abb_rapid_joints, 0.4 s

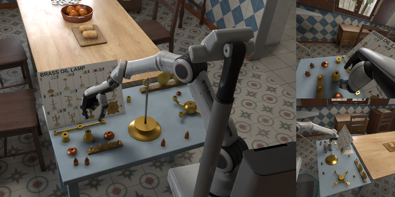R joints -28 35 88 38 51 -74, 564 446 881, -29 15 -95, 48 88 -1, 28, tips 22 31 176, 21 98 178, 9 62 105, -14 57 93, -30 55 85. Torso joints 462. Camera -686 578 1975, 75 -24 -62, -27 -96 5
MoveAbsJ [-27.9,35.2,88.4,37.5,51.4,-74.5], vmax, fine, tool0;
g_MoveTo 27.7;
Set_thumb [21.6,31.0,176.3];
Set_index [21.5,98.5,177.6];
Set_middle [9.3,61.6,104.8];
Set_ring [-14.2,57.2,93.5];
Set_little [-30.4,55.5,84.6];
Set_torso [462.1];

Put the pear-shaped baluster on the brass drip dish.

MoveAbsJ [-29.9,36.0,91.1,42.9,45.8,-75.8], vmax, fine, tool0;
g_MoveTo 28.1;
Set_thumb [20.9,31.7,177.1];
Set_index [21.0,100.8,178.4];
Set_middle [8.3,61.6,105.6];
Set_ring [-14.2,57.0,93.3];
Set_little [-29.5,55.2,84.2];
